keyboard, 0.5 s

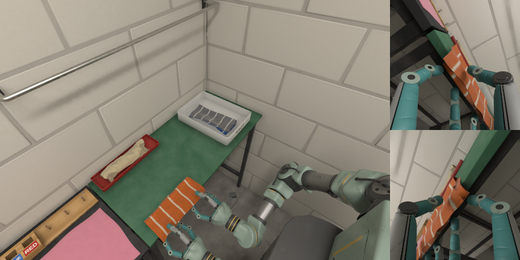R -10 818 403, -79 -3 62, -2 100 3, 51, tips 0 -34 147, 30 17 146, -29 17 147. L -113 820 276, -79 -3 62, 2 -100 -2, 51, tips 0 34 146, 29 -17 147, -29 -17 147. Base. Camera 1625, -2 72 70, 100 3 0

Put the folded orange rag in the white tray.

R> d3 r18 w2 x18 thumb 0 7 0 index -4 -2 0 middle 7 -4 0 L> a1 r17 s3 x15 thumb 0 -6 0 index -6 3 0 middle 6 4 0
